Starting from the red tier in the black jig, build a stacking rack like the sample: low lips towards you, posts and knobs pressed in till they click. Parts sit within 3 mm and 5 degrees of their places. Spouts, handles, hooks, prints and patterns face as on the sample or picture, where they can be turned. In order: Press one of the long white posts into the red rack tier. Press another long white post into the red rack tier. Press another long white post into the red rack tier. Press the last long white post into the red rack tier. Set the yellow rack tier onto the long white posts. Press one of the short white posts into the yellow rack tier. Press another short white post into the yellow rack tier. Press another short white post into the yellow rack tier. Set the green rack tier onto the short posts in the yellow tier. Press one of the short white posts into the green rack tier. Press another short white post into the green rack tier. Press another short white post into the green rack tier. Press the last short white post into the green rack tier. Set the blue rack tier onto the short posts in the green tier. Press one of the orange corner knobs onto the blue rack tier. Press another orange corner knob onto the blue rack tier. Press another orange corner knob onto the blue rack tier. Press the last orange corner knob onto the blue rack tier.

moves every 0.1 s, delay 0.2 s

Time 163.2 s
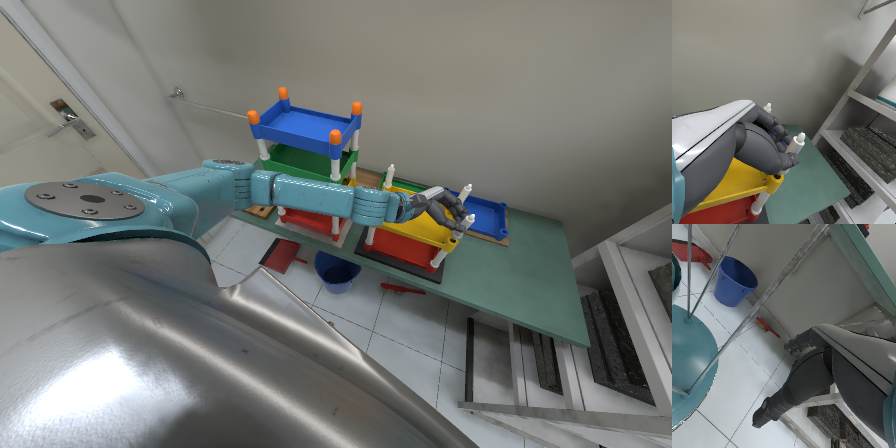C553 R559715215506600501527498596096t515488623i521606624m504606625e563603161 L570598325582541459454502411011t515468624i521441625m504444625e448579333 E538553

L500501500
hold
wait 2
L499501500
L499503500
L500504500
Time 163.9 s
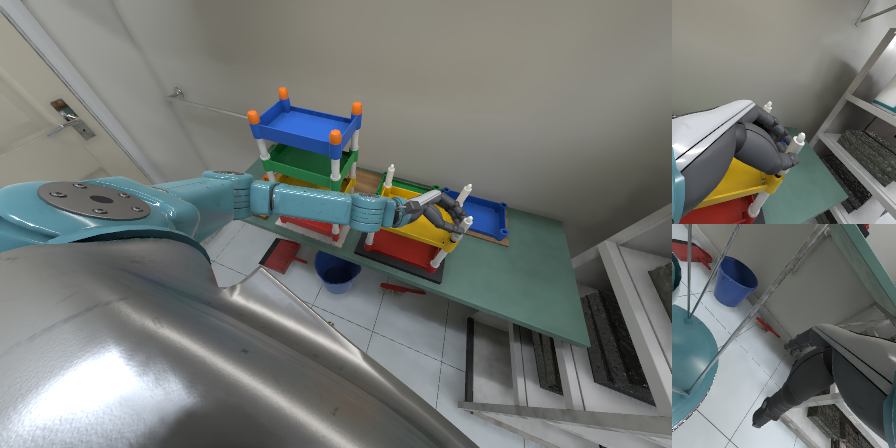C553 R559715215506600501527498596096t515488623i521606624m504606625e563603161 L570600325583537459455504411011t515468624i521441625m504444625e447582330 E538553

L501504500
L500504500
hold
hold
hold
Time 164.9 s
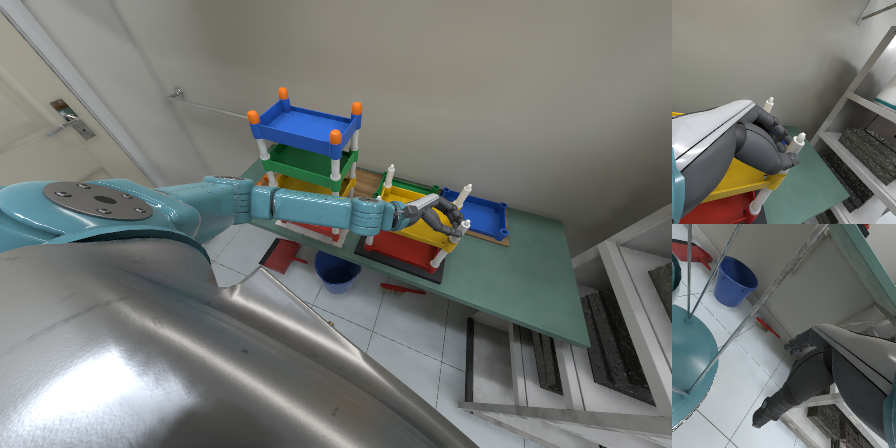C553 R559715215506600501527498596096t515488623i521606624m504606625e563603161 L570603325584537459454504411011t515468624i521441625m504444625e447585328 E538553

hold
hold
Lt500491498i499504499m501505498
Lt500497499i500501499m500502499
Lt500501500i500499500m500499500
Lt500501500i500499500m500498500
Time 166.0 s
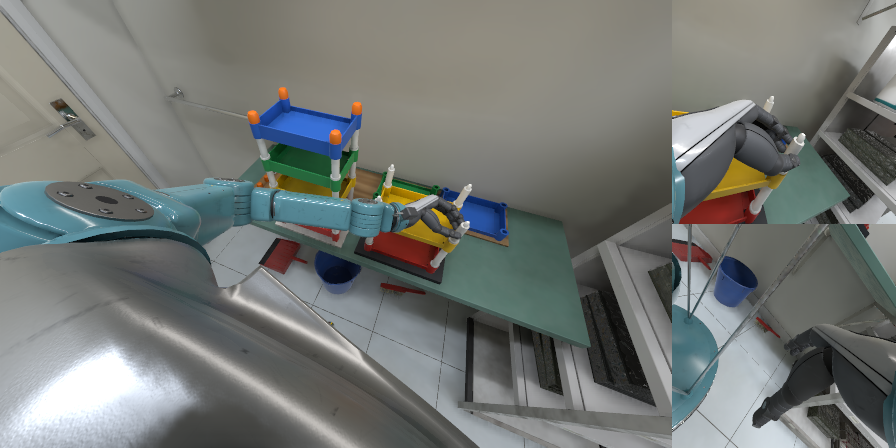C553 R559715215506600501527498596096t515488623i521606624m504606625e563603161 L570604325584537459455505411019t515472625i521437625m504440625e447585328 E538553

hold
Lt500499500
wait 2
L499500500
L498499501i500499500
L494496503
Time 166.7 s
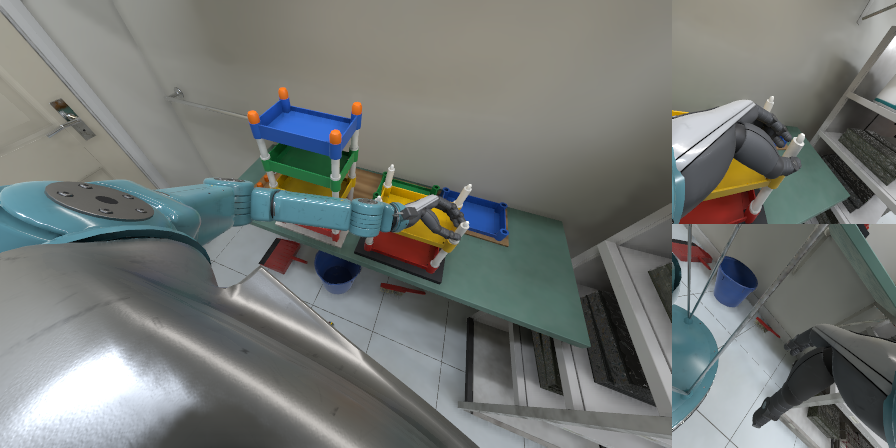C553 R559715215506600501527498596096t515488623i521606624m504606625e563603161 L570604325584537459455505411028t515475625i521432625m504432625e447585328 E538553

L489491506
L484486508
L482483508501501501500
L485483502503503503500
L489486495505506506500e493469517
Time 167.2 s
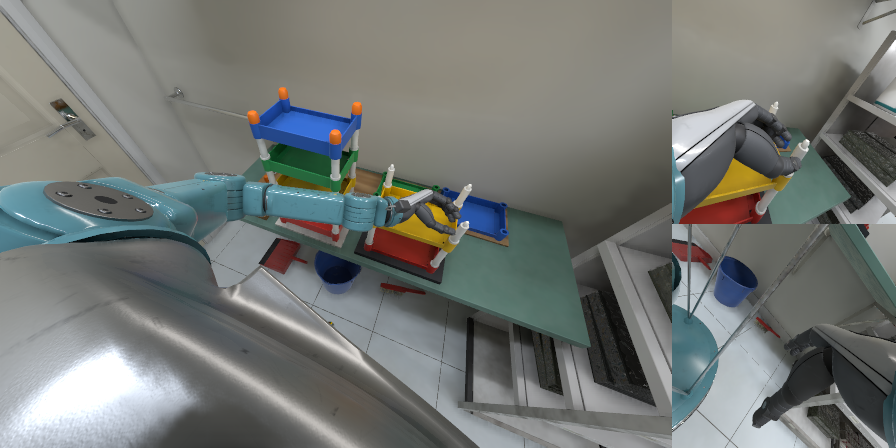C553 R559715215506600501527498596096t515488623i521606624m504606625e563603161 L565600327584537459455504411028t515475625i521432625m504432625e442582330 E538553

L490493491507508509500
L488500490509510511500
L487503489510511511500
L489502490510512511500
L491500490511512511500
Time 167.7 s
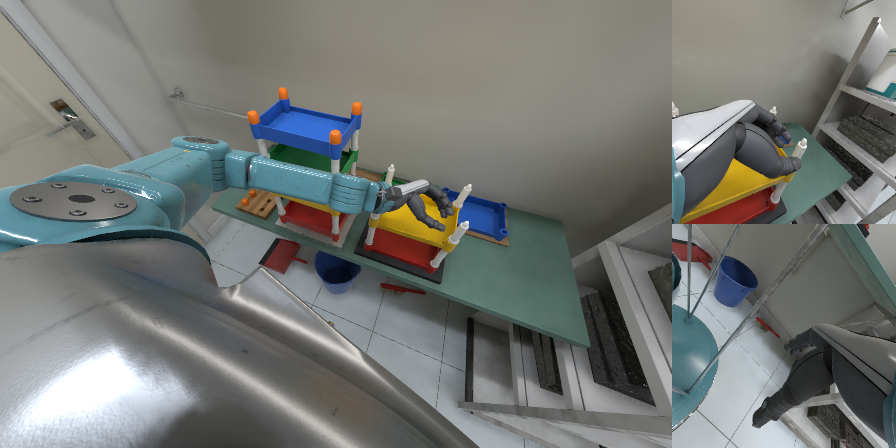C553 R559715215506600501527498596096t515488623i521606624m504606625e563603161 L558596325573551455444507417028t515475625i521432625m504431625e438567337 E538553

L493497491511511510500
L496494492511511510500
L498492493512511510500
L501491494512511509500e517466507
L504490496512511509500
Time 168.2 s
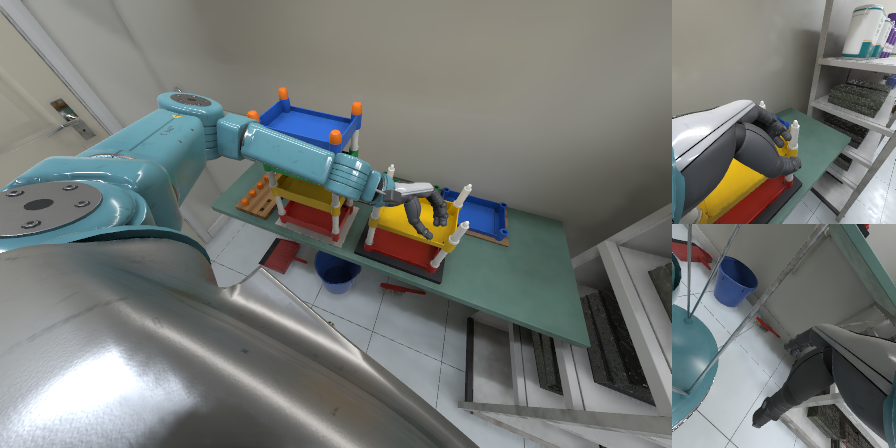C553 R559715215506600501527498596096t515488623i521606624m504606625e563603161 L553596320552572454427510432028t515475625i521432625m504431625e440551343 E538553

L507490498513511508500
L509490499513511508500
L512490500513511508500
L515491501513511507500
L518493502514510506500
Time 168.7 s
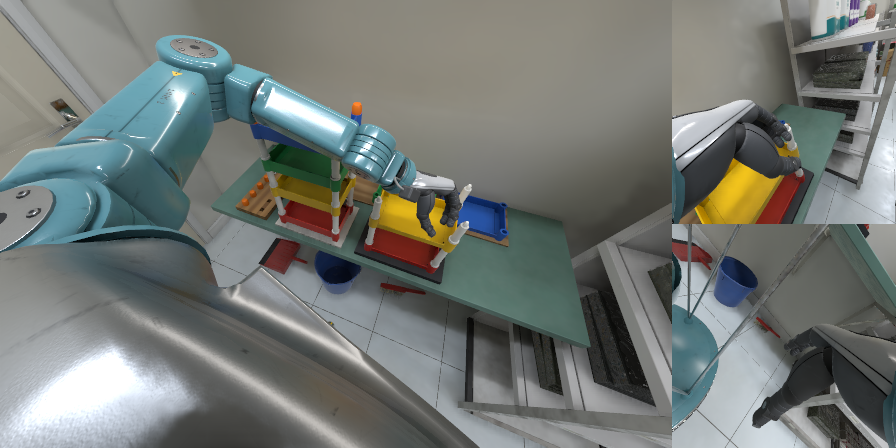C553 R559715215506600501527498596096t515488623i521606624m504606625e563603161 L555591318529590466412511453028t515475625i521432625m504431625e454531345 E538553

L519494503514510506500
L521495504514510505500
L522496505514510504500
L520499505513510503500e527487491
L518502505512508503500e524489491
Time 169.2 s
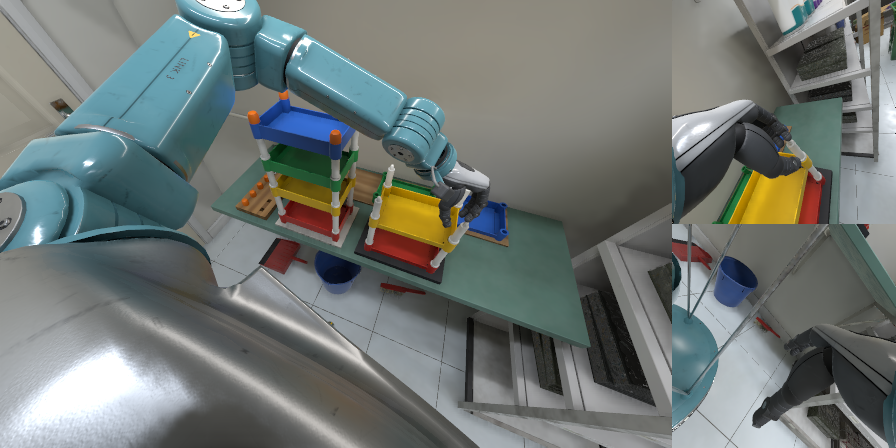C553 R559715215506600501527498596096t515488623i521606624m504606625e563603161 L564588320514598486404510474028t515475625i521432625m504431625e469520342 E538553

L514505504509506502500
L509507502506504501500
L504505501
hold
hold
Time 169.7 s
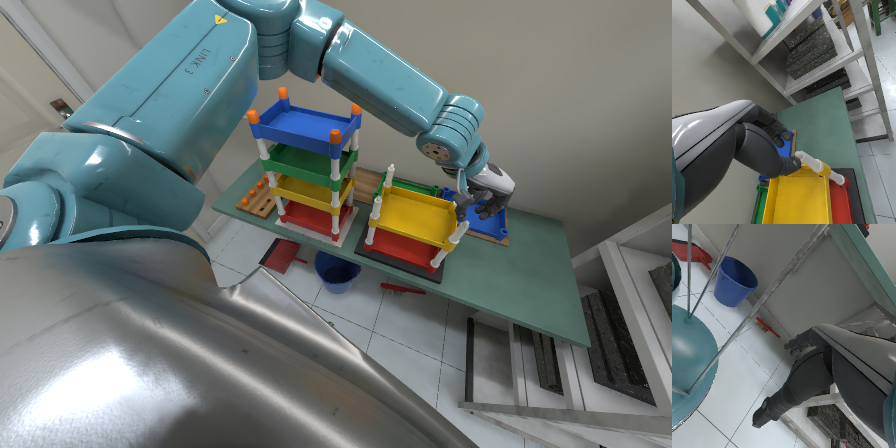C553 R559715215506600501527498596096t515488623i521606624m504606625e563603161 L571589323509600501401509487028t515475625i521432625m504431625e477518339 E538553

hold
L501507500t500494500i500503500m500505500
L501514501
L501515501i500503500
L500512500t500495500i500503500m500505500
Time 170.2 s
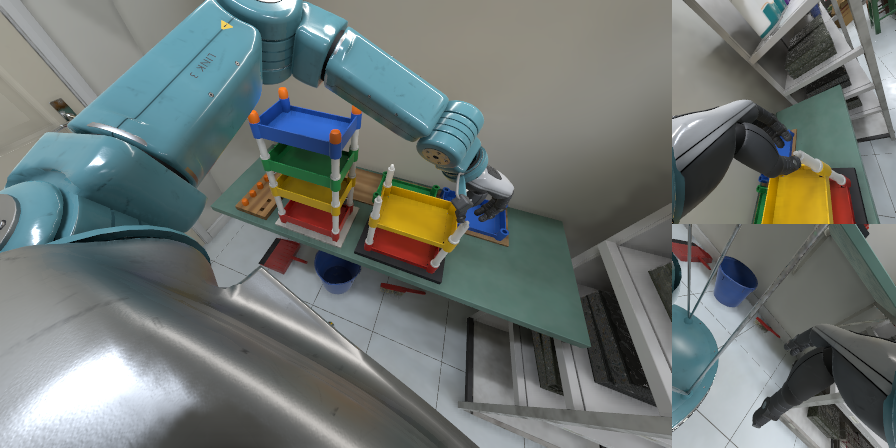C553 R559715215506600501527498596096t515488623i521606624m504606625e563603161 L572592323509600501401510487024t515472625i521433625m504434625e478519339 E538553

L500506500500500499500t500495500i500503500m500505500
L500502500t500495500i500504500m500505500
Lt500495500i500504500m500505500
Lt500500499i500504500m500505500
Li500504500m500505500
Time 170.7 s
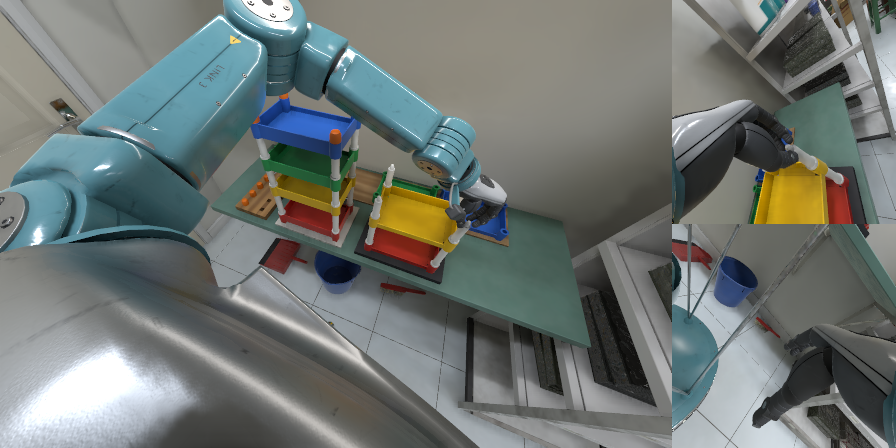C553 R559715215506600501527498596096t515488623i521606624m504606625e563603160 L572596323510599501401510487009t515464625i521438625m504442625e479523340 E538553

Lt500501500i500504500m500505500
Lt500501500i500504500m500505500
Lt500501500i500504500
Li500505500
Li500505500
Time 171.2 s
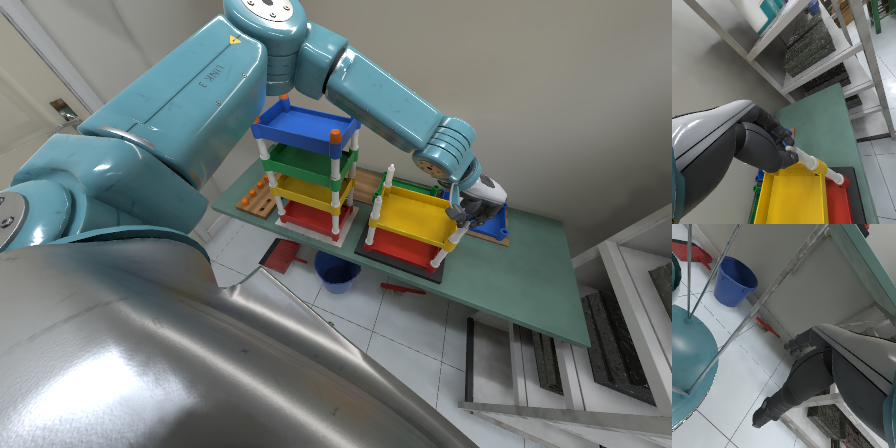C553 R559715215506600501527498596096t515488623i521606624m504606625e563603160 L572596323510599501401510487006t515466624i521443625m504448626e479523340 E538553

L500501500t500497499i500501499
L500505500t501492499i499502499m501502499
L499509500499500501500t501491498i499503498m501503499
L498513500
L497517500m500504498
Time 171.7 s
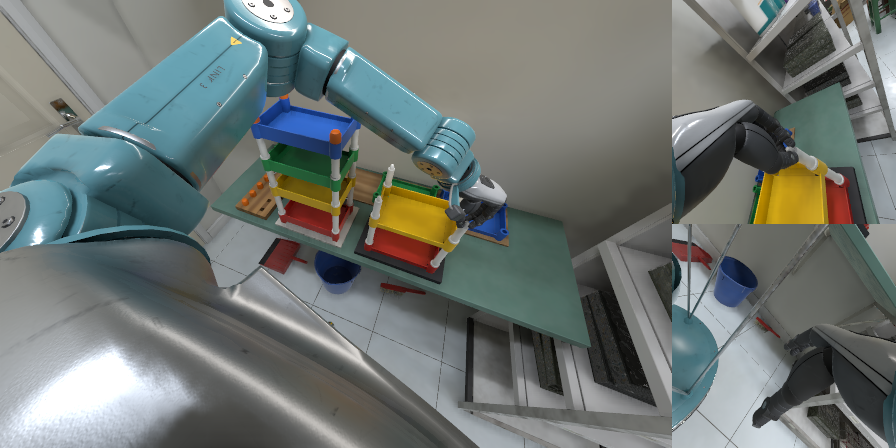C553 R559715215506600501527498596096t515488623i521606624m504606625e563603161 L572596323510599501401511487003t515465624i521445625m504449626e479523340 E538553

L497518499
L497519499
hold
L497519500
hold
hold
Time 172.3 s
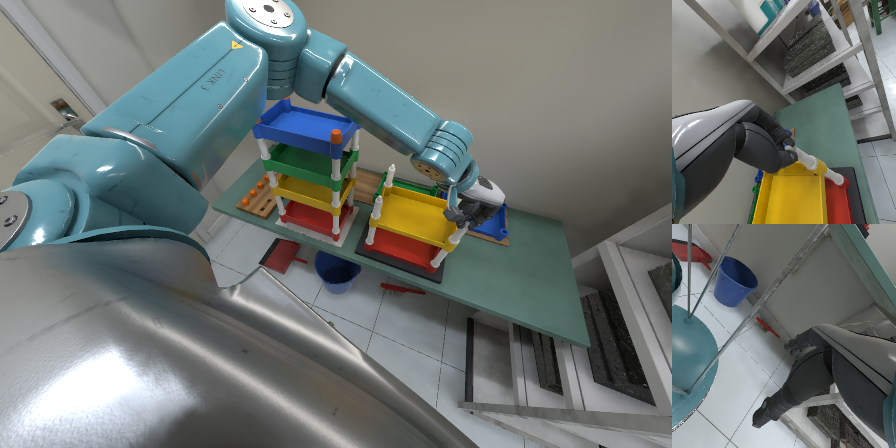C553 R559715215506600501527498596096t515488623i521606624m504606625e563603161 L572597324511599501401511487003t515465624i521445625m504448626e479524341 E538553

L499510501t500497499i500502499m500502499
L500503501t500501500i500501500m500501500
L501501501i500499500m500499500
L500498501t500502500i500498500m500498500
L500492500t500502500i500497500m500497500
L498485501500501500500t500503500i500497500m500496500
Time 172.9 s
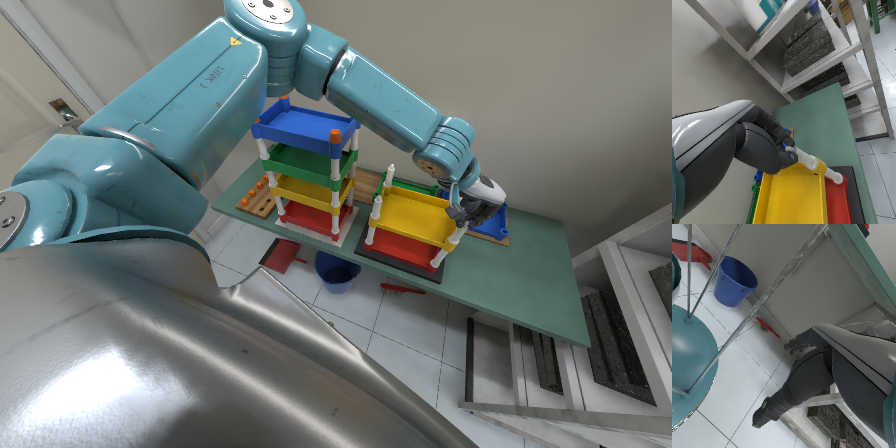C553 R559715215506600501527498596096t515488623i521606624m504606625e563603160 L572596323509600501401509487006t515466624i521443625m503448626e479523340 E538553

L490480502501505500500t500509500i500491500m500487500
L480478503501510501500t500510501i500489500m500485500e478479501
L469481505501515502500t500507500e468482503
L461485506500518502500t500502500e459493506
L456488505500519501500m501498500e452506508
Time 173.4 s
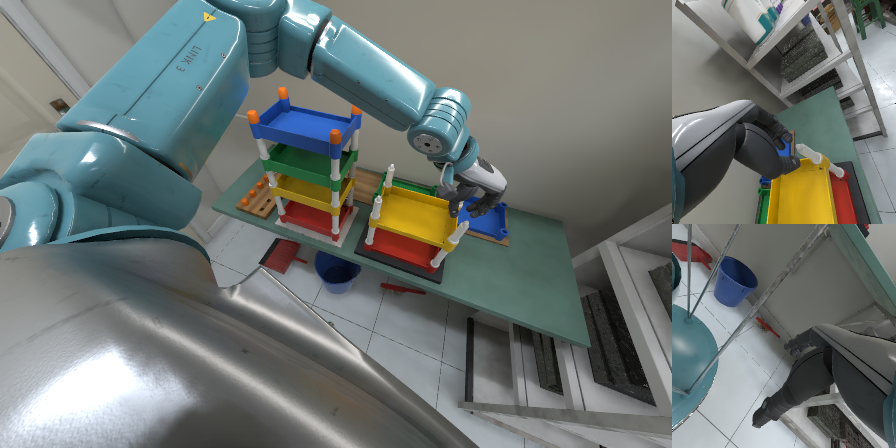C553 R559715215506600501527498596096t515488623i521606624m504606625e563603160 L566587324509600501400509497026t515475624i521434625m503434626e473517340 E538553

L456490505499519500500e452514507
L461494506499518500500
L468497507499516499500
L476500507498512500500
L483501506498508500500
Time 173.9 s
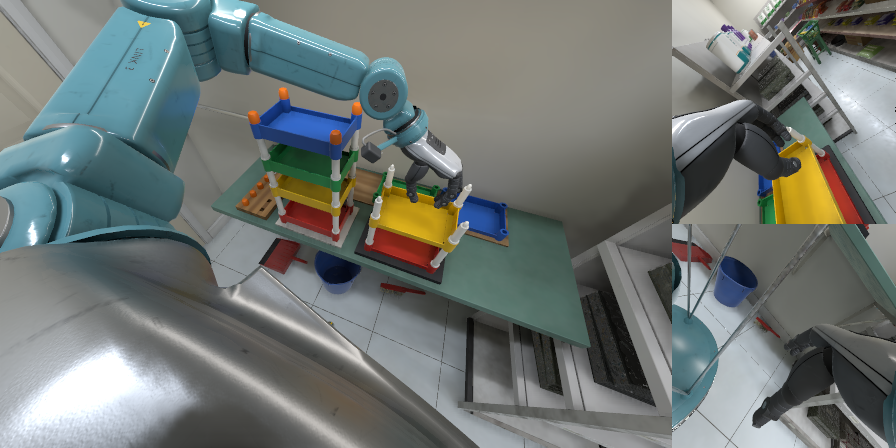C553 R559715215506600501527498596096t515488623i521606624m504606625e563603161 L543582328509600498406509532030t515475624i521431625m504431626e447522343 E538553

L492501504499505500500
hold
hold
hold
hold
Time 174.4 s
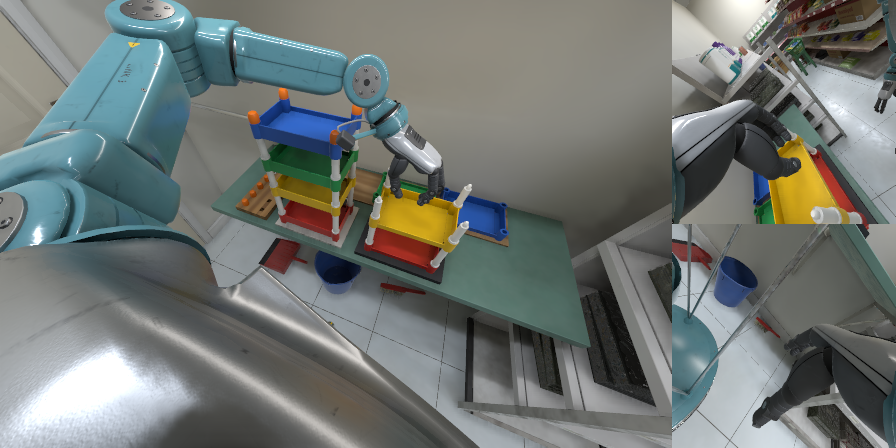C553 R559715215506600501527498596096t515488623i521606624m504606625e563603161 L539582329509599495409510540030t515475624i521431625m504431626e443526344 E538553

hold
B500502498
B500507491
B500513481
B501520470
B501526461
B502532453
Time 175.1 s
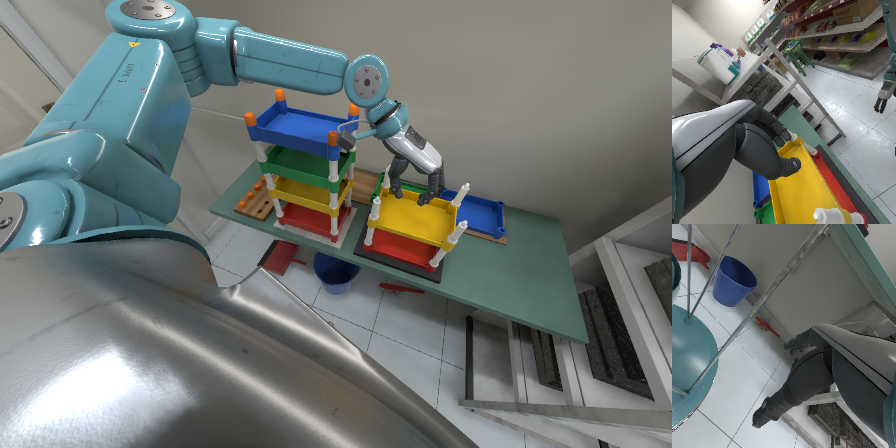C553 R559715215506600501527498596096t515488623i521606624m504606625e561603161 L539582330509599495409510540030t515475624i521431625m504431626e444526345 E538553

B502538445
B503542438
B503546432
B503549428
B504551424
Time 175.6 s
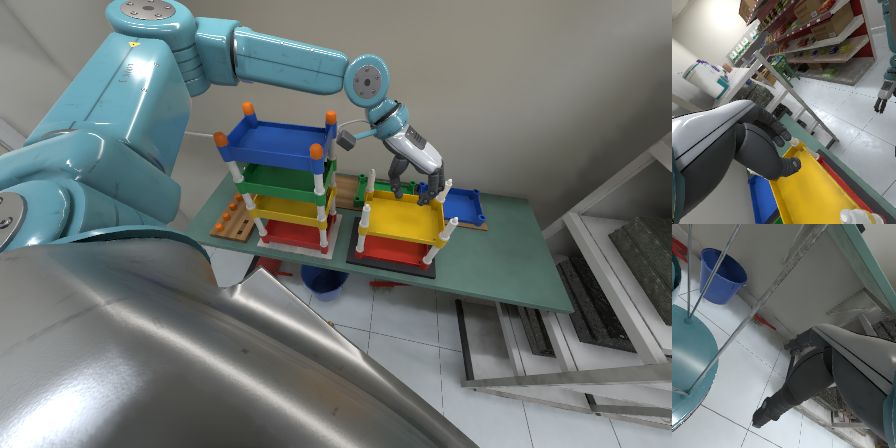C553 R559715215506600501527498596096t515488623i521606624m504606625e559603161 L539582330509599495409510540030t515475624i521431625m504431626e445526347 E538553

B504552422
B504552422
B504552423
B504551425
B504548428
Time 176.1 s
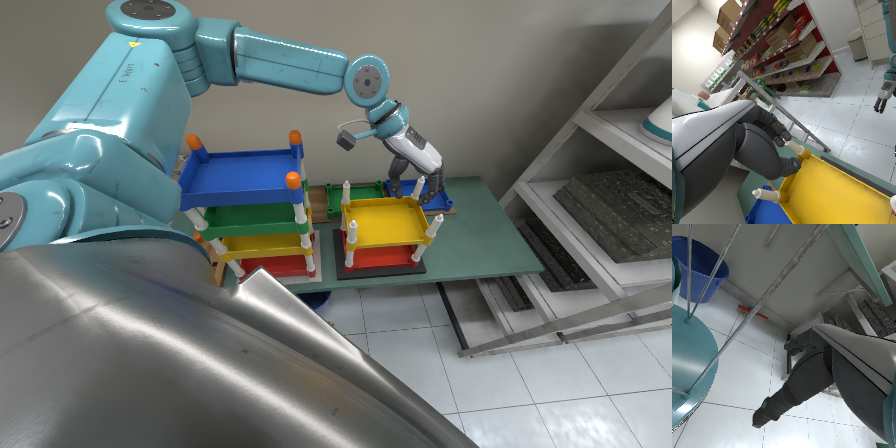C553 R559715215506600501527498596096t515488623i521606624m504606625e563603161 L539582330509599495409510540030t515475624i521431625m504431626e443526344 E538553

B504545433
B503541439
B502537446
B501531453
B501525462
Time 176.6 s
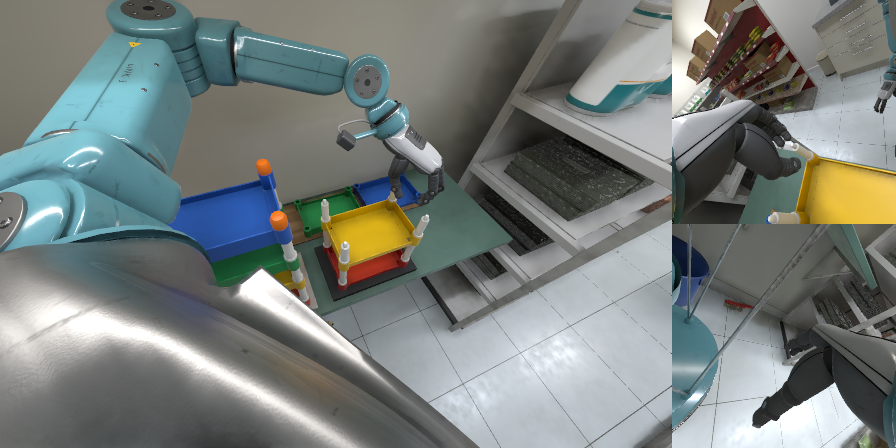C553 R559715215506600501527498596096t515488623i521606624m504606625e560603161 L539582329509599495409510540030t515475624i521431625m504431626e444526346 E538553

B501519471
B500513481
B500506491
L500500499
hold
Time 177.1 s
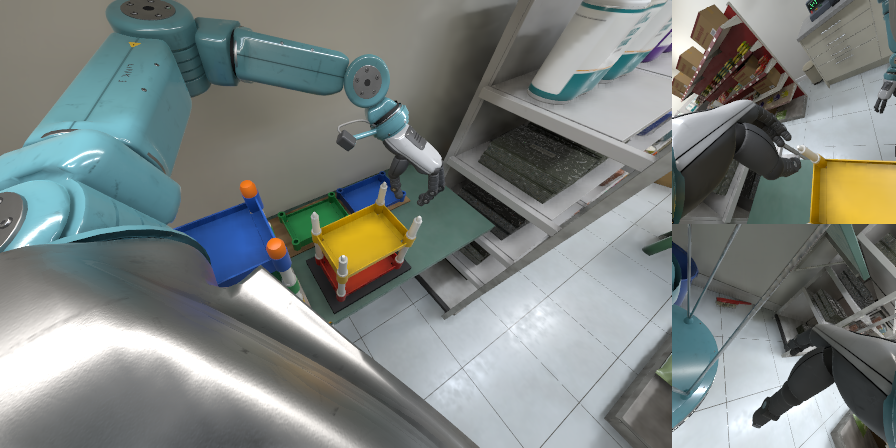C553 R559715215506600501527498596096t515488623i521606624m504606625e563603160 L539582329509599495409510540030t515475624i521431625m504431626e443526343 E538553

hold
hold
L494500501500502502500
L489501501500505504500
L483506504500508507500
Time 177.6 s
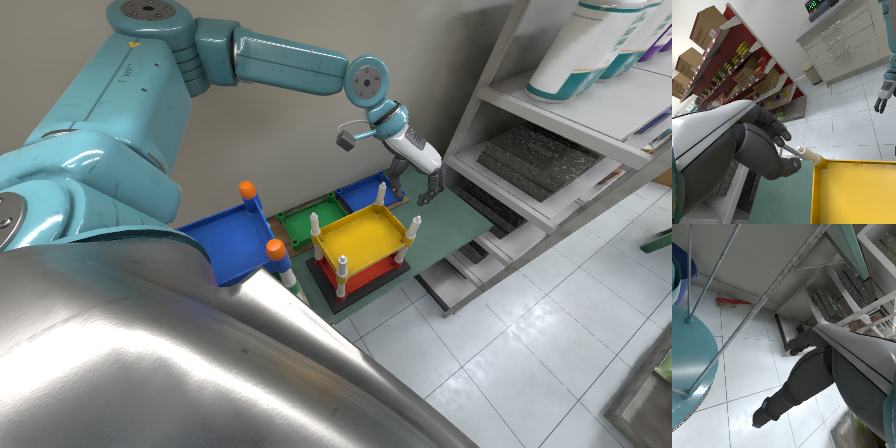C553 R559715215506600501527498596096t515488623i521606624m504606625e563603161 L539582329509599495409510540030t515475624i521431625m504431626e443526344 E538553

L477511508501511509500
L472517514501513510500
L468522521502514510500
L468526529503514509500e500507501
L470527534503513508500e503506501
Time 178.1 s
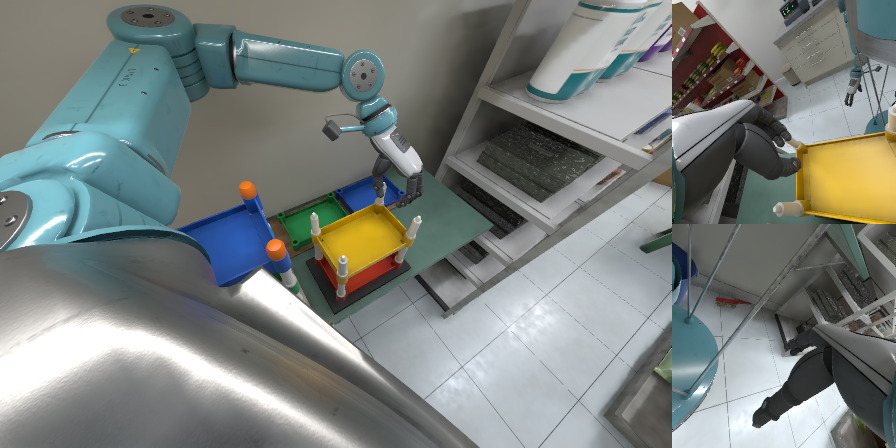C553 R559715215506600501527498596096t515488623i521606624m504606625e563603161 L526588334494600496417497556030t515475624i521431625m504431626e441530344 E538553

L472528536503511506500
L473530536503510505500
L474533536504510503500
L474535533504510502500
L474539525504510501500e501514500
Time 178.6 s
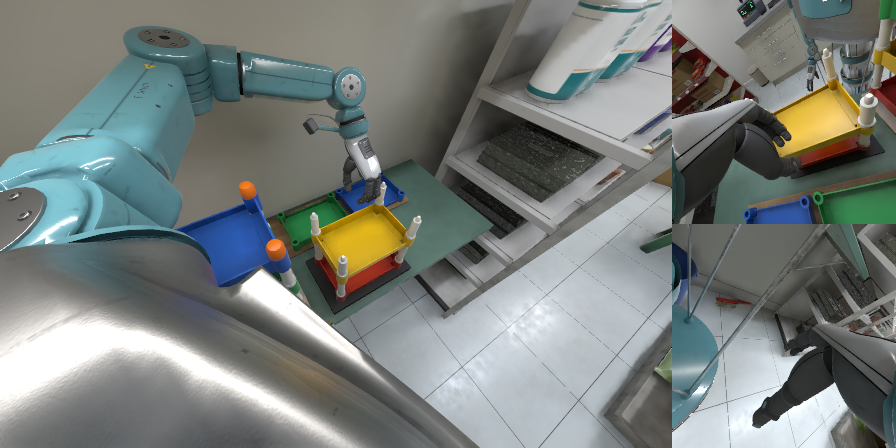C553 R559715215506600501527498596096t515488623i521606624m504606625e563603161 L510603353482598504432485572030t515475624i521431625m504431626e442536344 E538553

L474543516504510499500e497514499
L474546503504509497500
L476546492503508497500
L480542485502507497500
L485536483502506497500
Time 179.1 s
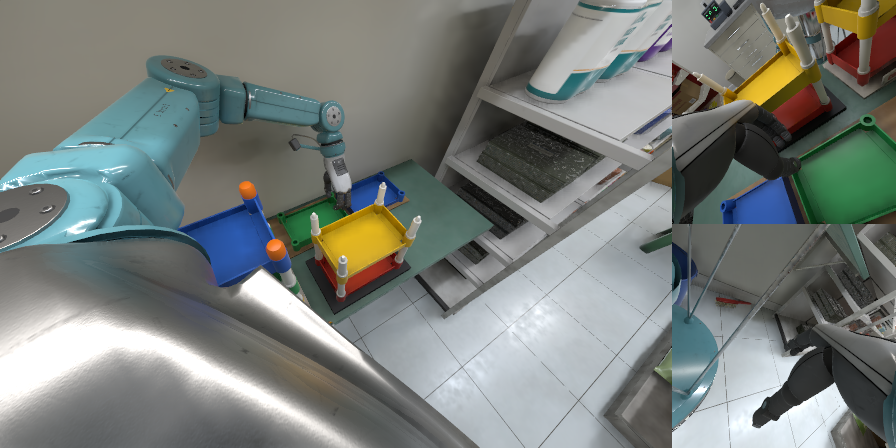C553 R559715215506600501527498596096t515488623i521606624m504606625e563603161 L496626361485598513446481582030t515475624i521431625m504431626e439545343 E538553

L490528486501504497500
L495520491501502498500
L498510496
hold
hold
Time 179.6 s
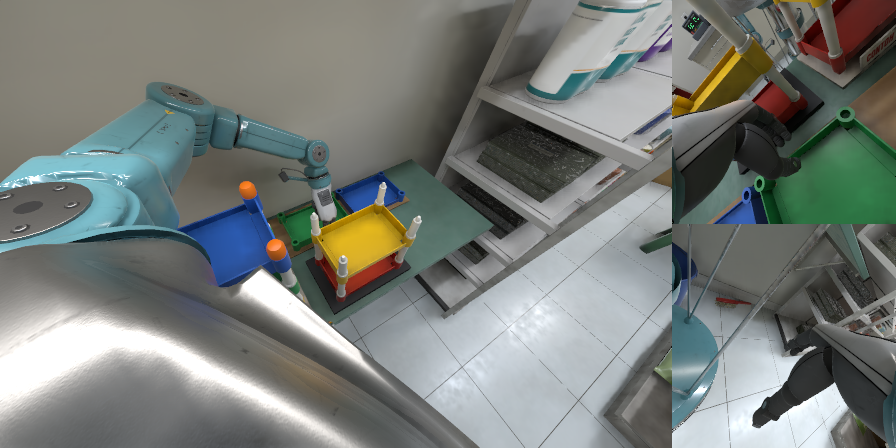C553 R559715215506600501527498596096t515488623i521606624m504606625e563603161 L491642355491598517452481585030t515475624i521431625m504431626e435551342 E538553

hold
hold
L501500500
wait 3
L500510499t500496500i500504500m500506499e505502501
L500520499
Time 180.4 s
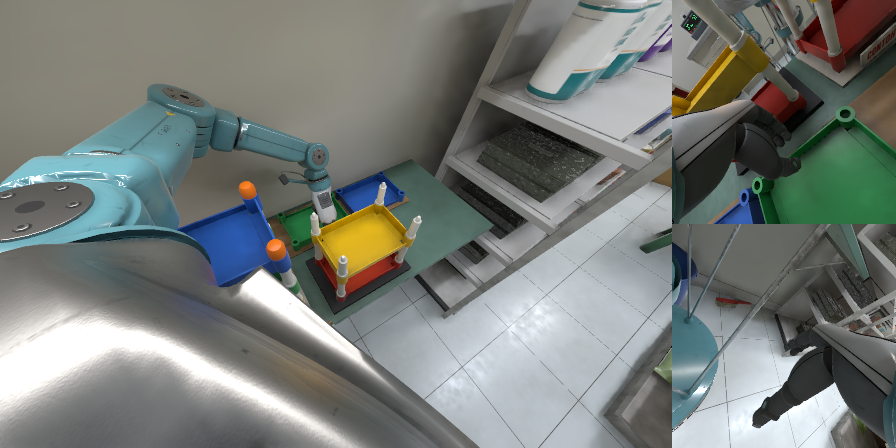C553 R559715215506600501527498596096t515488623i521606624m504606625e563603161 L491642355491598517451481585030t515475624i521431625m504431626e435551342 E538553

L500524500i500504500m500505500
L500522500t500497500i500505500m500504500
L500516500t500497500m500504500
L500509500t500497500i500505500m500505500
Lt500497500i500505500m500505500
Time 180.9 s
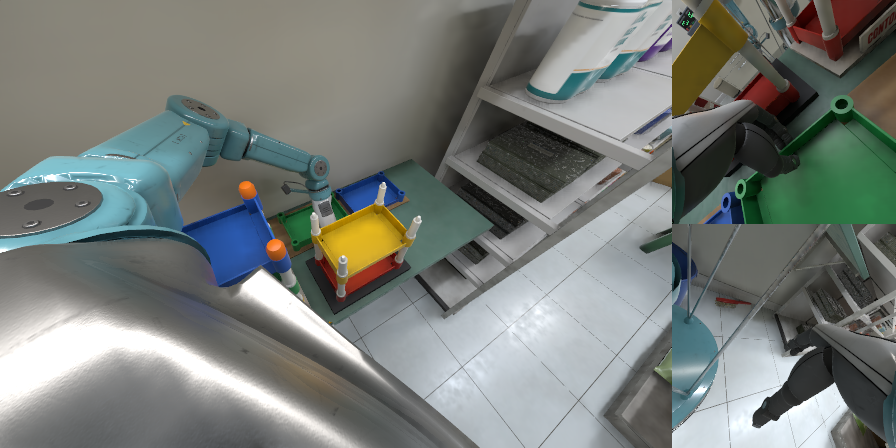C553 R559715215506600501527498596096t515488623i521606624m504606625e563603161 L491652355491598516451481585018t515470624i521437625m504438625e440556341 E538553

Lt500497500i500505500m500505500
Lt500497500i500505500m500505500
Lt500496500i500505500m500505500
L500500500i500505500m500499500
Lt500496500i500505500m500498500
